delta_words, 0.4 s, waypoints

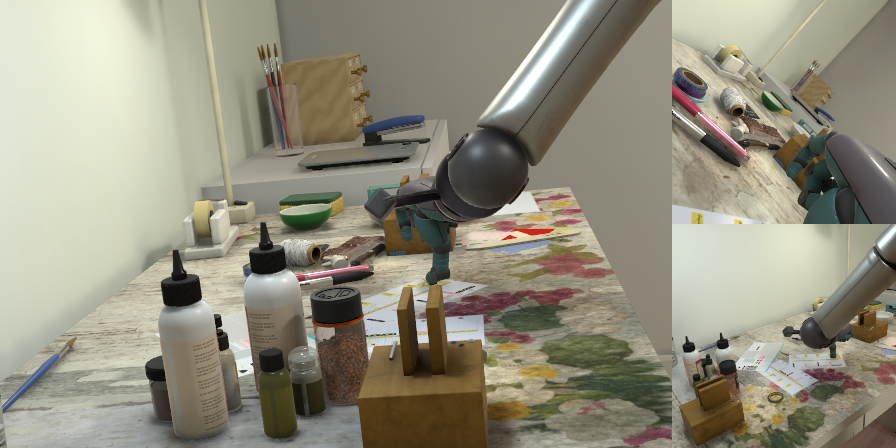R 68 272 1130, -9 87 49, -27 -49 83, 42, tips 16 8 118, 15 86 118, 6 43 75, -10 40 66, -21 39 60. Camera 300, -2 19 98, 99 12 0

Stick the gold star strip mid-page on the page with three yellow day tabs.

R down 1 near 1 close 1t499501499i500500500m500500499r500500500l500500500
